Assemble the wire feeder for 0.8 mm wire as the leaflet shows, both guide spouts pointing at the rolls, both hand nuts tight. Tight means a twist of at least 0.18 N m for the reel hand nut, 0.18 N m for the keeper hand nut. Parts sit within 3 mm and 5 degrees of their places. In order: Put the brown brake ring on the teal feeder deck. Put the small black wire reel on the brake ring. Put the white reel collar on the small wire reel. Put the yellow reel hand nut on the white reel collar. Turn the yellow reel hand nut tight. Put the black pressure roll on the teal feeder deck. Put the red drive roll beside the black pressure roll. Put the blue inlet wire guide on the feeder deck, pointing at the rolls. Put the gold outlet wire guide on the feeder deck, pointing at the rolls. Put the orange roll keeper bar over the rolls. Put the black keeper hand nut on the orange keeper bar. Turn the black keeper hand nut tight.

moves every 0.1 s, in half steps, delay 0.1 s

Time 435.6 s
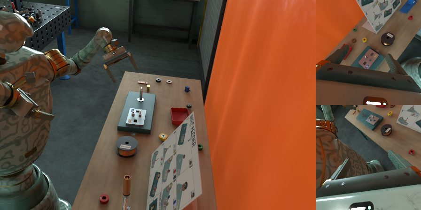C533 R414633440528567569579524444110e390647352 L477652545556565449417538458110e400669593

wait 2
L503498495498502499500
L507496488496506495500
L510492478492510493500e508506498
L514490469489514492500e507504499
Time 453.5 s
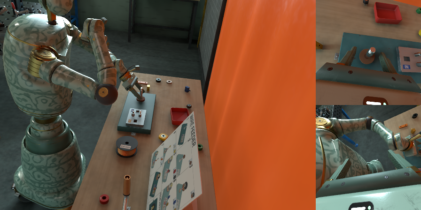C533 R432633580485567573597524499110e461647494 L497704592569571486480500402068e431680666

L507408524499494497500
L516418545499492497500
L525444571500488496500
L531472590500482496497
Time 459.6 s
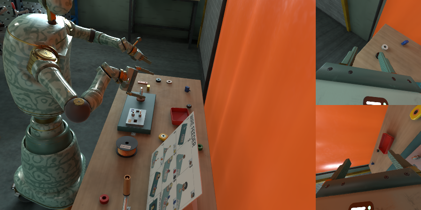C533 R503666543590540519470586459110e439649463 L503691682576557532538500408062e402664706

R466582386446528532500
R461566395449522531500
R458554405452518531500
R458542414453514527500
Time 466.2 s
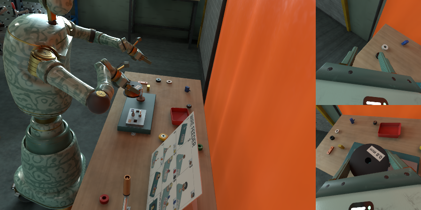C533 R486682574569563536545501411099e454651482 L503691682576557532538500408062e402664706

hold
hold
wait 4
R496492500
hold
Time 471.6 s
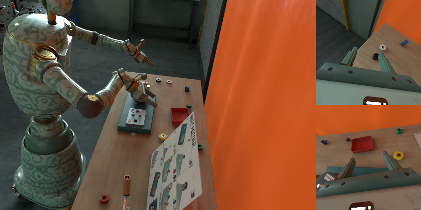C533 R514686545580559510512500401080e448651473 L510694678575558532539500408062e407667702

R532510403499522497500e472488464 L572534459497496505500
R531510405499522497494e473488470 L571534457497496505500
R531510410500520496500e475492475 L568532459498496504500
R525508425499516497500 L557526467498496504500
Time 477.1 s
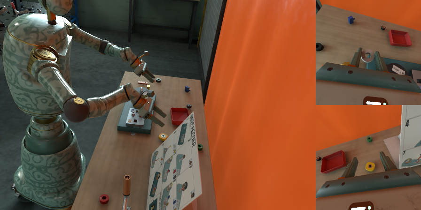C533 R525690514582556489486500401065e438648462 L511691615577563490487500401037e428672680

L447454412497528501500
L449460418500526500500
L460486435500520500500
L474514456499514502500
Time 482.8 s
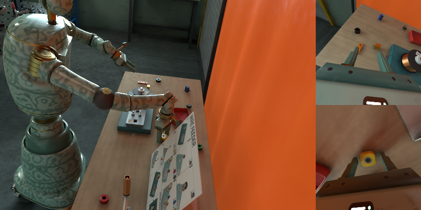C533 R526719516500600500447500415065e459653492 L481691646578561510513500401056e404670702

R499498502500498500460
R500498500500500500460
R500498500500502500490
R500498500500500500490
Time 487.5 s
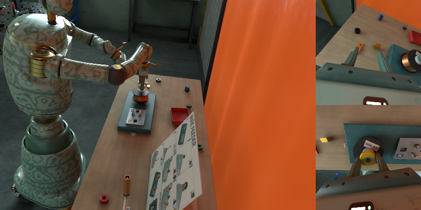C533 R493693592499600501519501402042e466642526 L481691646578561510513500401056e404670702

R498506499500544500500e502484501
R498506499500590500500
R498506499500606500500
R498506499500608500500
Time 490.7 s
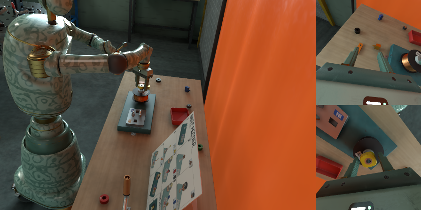C533 R493694592499600501418498557056e467628526 L481691646578561510513500401056e404670702

R497500501500394500500e501522498
R497500501500392500500
R497500501500392500500
R498500499499394502500
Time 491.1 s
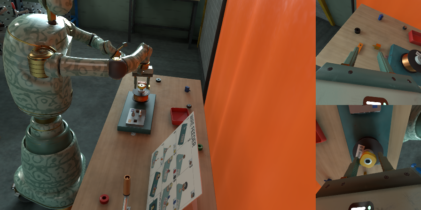C533 R493694592499600501402499479056e467633525 L481691646578561510513500401056e404670702

R498500499500394500500
R497500501500392500500
R498500499500392500500
R500500500500394500500
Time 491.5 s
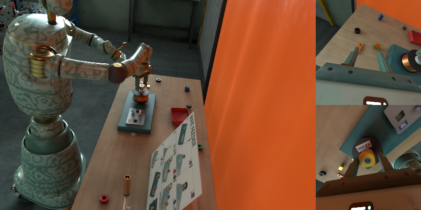C533 R493694592498600500448500414056e467639526 L481691646578561510513500401056e404670702

R498500499500394500500
R497498501500392500500
R497500501502392501500
R500500500501394503500
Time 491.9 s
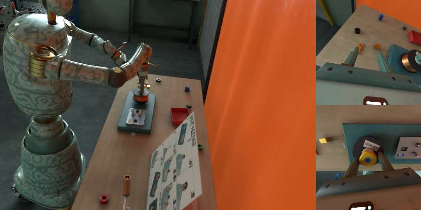C533 R493693592499600500528501404056e466645526 L481691646578561510513500401056e404670702

R500500500500394500500
R498500499500400500460
R498498499500436500460
R497498501500478500460
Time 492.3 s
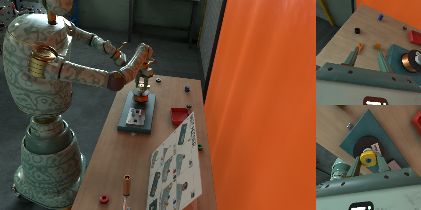C533 R494694592499600500586501448042e465651527 L481691646578561510513500401056e404670702

R495498504502498501490
R495498504502500501490
R496498503502500501490
hold
hold
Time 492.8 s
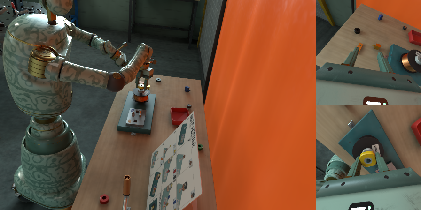C533 R494694592499600500588501453042e465651528 L481691646578561510513500401056e404670702

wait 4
R495498504500548500500
R495498504500592500500
R496498503500608500500
R496498503501610498500
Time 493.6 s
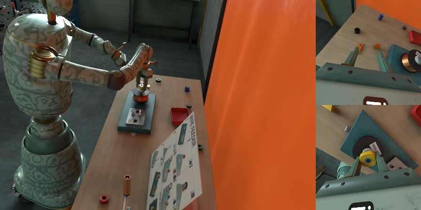C533 R494694592499600500568501426042e465649527 L481691646578561510513500401056e404670702

R497498501501610498500
R497498501498610499500
R500498500498610499500
R498498499498608499500
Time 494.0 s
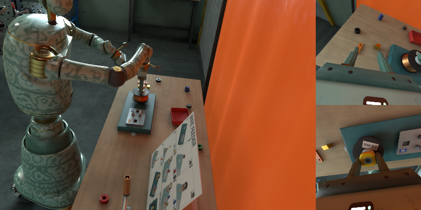C533 R493694592498600501492501400042e466643526 L481691646578561510513500401056e404670702

R499498497498608499500
R499498497498608499500
R499498497496606498500
R500498496496608498500
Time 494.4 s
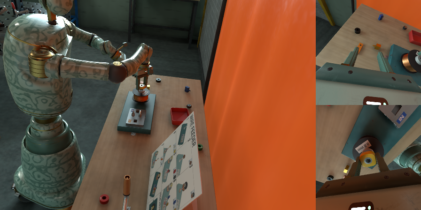C533 R493694593498600502421500439042e467638525 L481691646578561510513500401056e404670702

R498498495498608499500
R498498495498608499500
R498498495497608501500
R497496494497608501500
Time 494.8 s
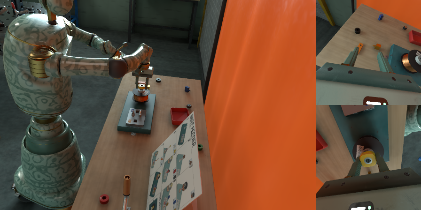C533 R494694593499600502401498516042e467632526 L481691646578561510513500401056e404670702

R497496494498608499500
R497496494497606501500
R496496495497608501500
R496496495498608499500
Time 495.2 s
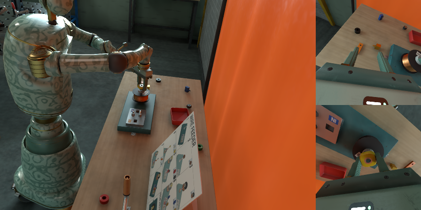C533 R494694593499600501444498583042e466626527 L482691646578561510513500401056e404670702

R496496495500608500500e495464513
R496496495499606502500
R496496495499606502500
R496494498500600500514
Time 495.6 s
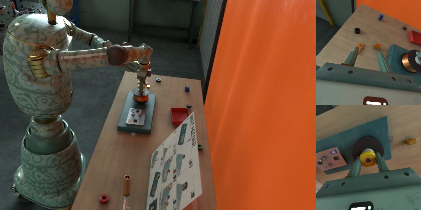C533 R494694593499600501522499597042e465619529 L481691646578561510513500401056e404670702

R496494498500564500500
R496494498500516500500
R498498499499458502500
R500500500499414502500
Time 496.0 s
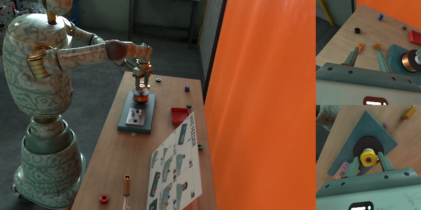C533 R493694592499600501564500577056e464615530 L481691646578561510513500401056e404670702

R500502500500396500500e507524492
R498500499500392500500
R497498501500392500500
R497500501500394500500
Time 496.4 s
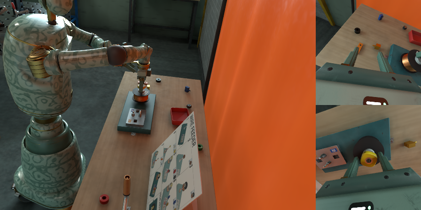C533 R493694592498600501496499600056e466620528 L481691646578561510513500401056e404670702

R498500499500394500500
R498500499500392500500
R498500499500392500500
R497500501499392502500
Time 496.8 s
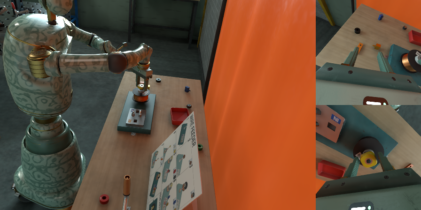C533 R493694592499600501425498566056e467627526 L481691646578561510513500401056e404670702

R497500501499394502500
R497500501500394500500
R498500499501392498500
R498500499500392500500
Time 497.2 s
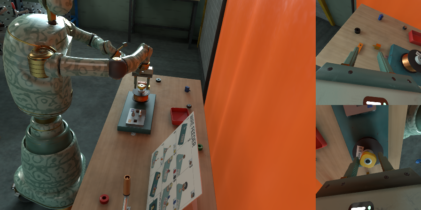C533 R493694592498600500401498490056e467634526 L481691646578561510513500401056e404670702

R498500499500394500500
R497500501500394500500
R500500500500394500500
R499500502500392500500
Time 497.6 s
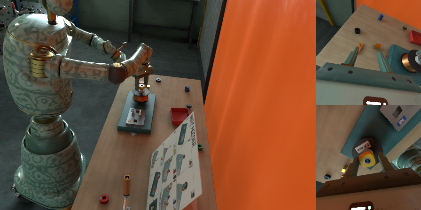C533 R493694592499600500440500420056e467640525 L481691646578561510513500401056e404670702

R497500501500392500500
R498498499500394500500
R498498499501394503500
R497500501501392503500
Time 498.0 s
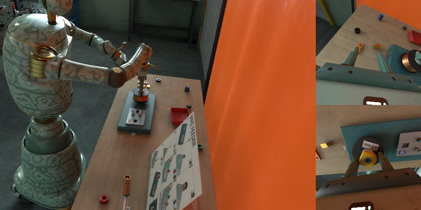C533 R493694592499600500517501401056e466646526 L481691646578561510513500401056e404670702

R500500500500392500500
R500500500501400498460
R497500501502438501460
R495498502502478501460
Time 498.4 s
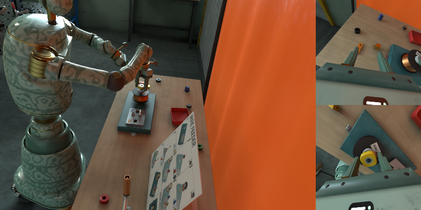C533 R494694592499600500583501444042e465651527 L481691646578561510513500401056e404670702

R495498502502496501490
R495498502501500503490
R495498502501502503490
hold
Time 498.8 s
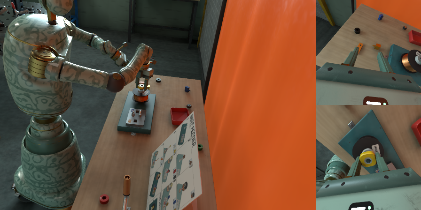C533 R494694592499600500588501452042e464652528 L481691646578561510513500401056e404670702

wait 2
R495498502500546500500
R495498502500592500500
R496498503500610500500
R497498501500610500500
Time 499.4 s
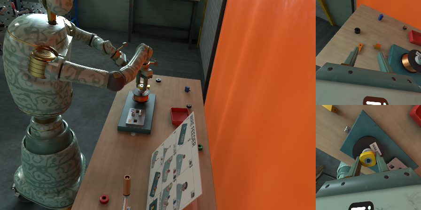C533 R494694592499600500568501426042e465649527 L481691646578561510513500401056e404670702

R497498501500610500500
R498498499500610500500
R498498499498610499500
R498498499498608499500
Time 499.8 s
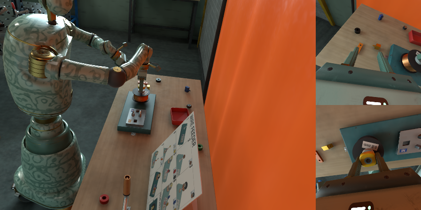C533 R493694592498600501491501400042e466644526 L481691646578561510513500401056e404670702

R499498497498608499500
R499498497498608499500
R499498497498608499500
R498498495498608499500
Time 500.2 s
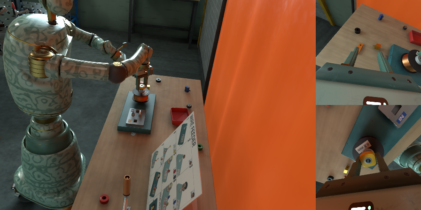C533 R493694593498600501421499439042e467638526 L481691646578561510513500401056e404670702

R498498495496608498500
R498498495496608498500
R498496495498608499500
R497496494498608499500
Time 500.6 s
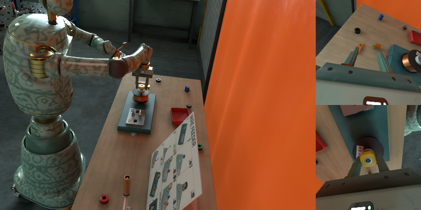C533 R494694593498600502401498517042e467632526 L481691646578561510513500401056e404670702

R497496494498608499500
R497496494497608501500
R496496495497608501500
R496496495498608499500e495462513
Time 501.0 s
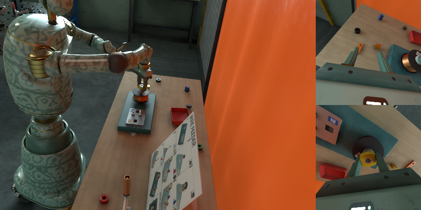C533 R494695593499600502446498584042e467626527 L482691646578561510513500401056e404670702

R496496495497608501500
R496496495497606501500
R496494495497606501500
R497494496497600501514
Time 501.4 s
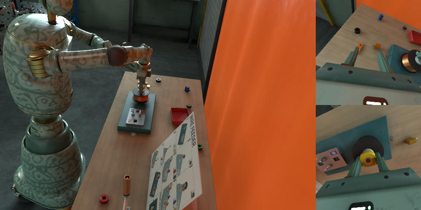C533 R494695593499600501524499597042e465619529 L481691646578561510513500401056e404670702

R496494498498564499500
R496494498499516502500
R498498499499458502500e502508496
R500500500499414502500
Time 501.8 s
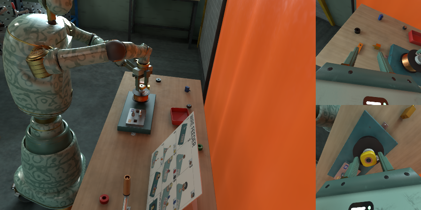C533 R493694592499600501566500576056e464615530 L481691646578561510513500401056e404670702

R498500499498396499500
R498500499500392500500
R498500499499392502500
R497500501499392502500
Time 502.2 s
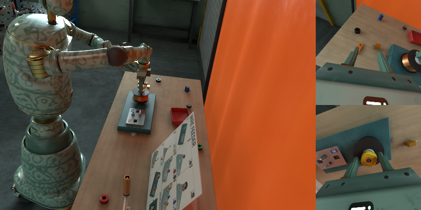C533 R493694592499600501499499600056e466621528 L481691646578561510513500401056e404670702

R497500501500392500500e503524495
R498500499500392500500
R498500499500394500500
R498502499500394500500
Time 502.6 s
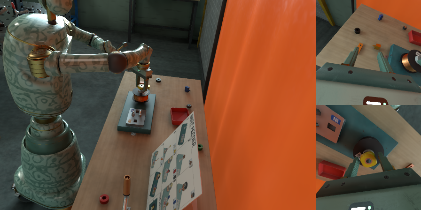C533 R493694592499600500425499566056e467627526 L481691646578561510513500401056e404670702

R497500501500392500500
R497498501500392500500
R498500499499392502500
R498500499500394500500
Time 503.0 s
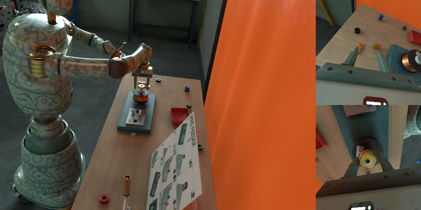C533 R493694592499600501400499490056e467634525 L481691646578561510513500401056e404670702

R497500501500394500500
R498500499500392500500
R500500500500392500500
R499500502500392500500
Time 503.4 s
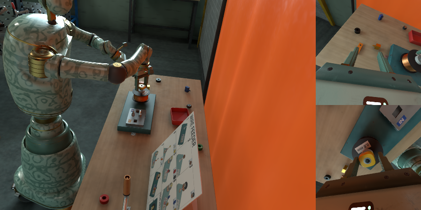C533 R493694592499600500439500421056e466640525 L481691646578561510513500401056e404670702

R497500501500392500500
R498498499501392503500
R498498499501392503500
R497500501500394500500
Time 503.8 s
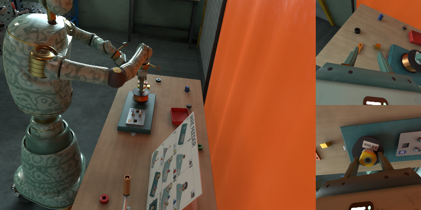C533 R493694592498600500517501401056e466646526 L481691646578561510513500401056e404670702

R500500500501394498500
R500500500502400501460
R498500499500436500460
R498498499500478500460
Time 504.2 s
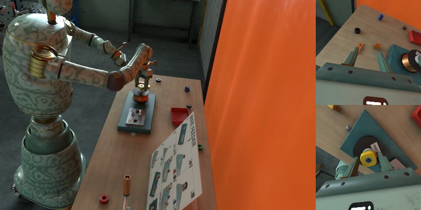C533 R493694592498600501582502443054e464651528 L481691646578561510513500401056e404670702

R495498502500496500490
R495498502500500500490
R495498502500502500490
hold
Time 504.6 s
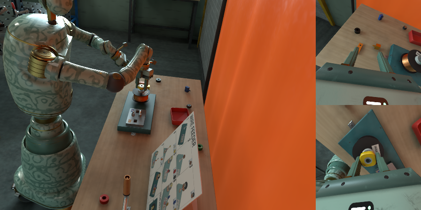C533 R494694592499600500588501452042e464652528 L482691646578561510513500401056e404670702

hold
hold
R496498503500546500500
R496498503500592500500
R496498503500608500500
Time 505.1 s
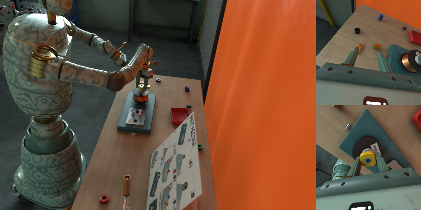C533 R494694592499600500574501433042e465651527 L481691646578561510513500401056e404670702

R497498501500608500500
R497498501498608499500
R498498499498608499500
R498498499498606499500
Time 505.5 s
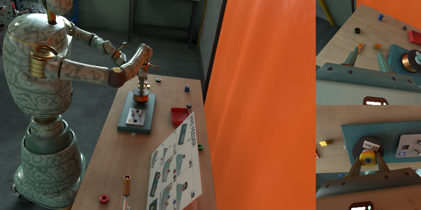C533 R493694592498600501501501400042e466645526 L481691646578561510513500401056e404670702

R499498497498606499500
R499498497498608499500
R499498497498608499500
R500498496498606499500
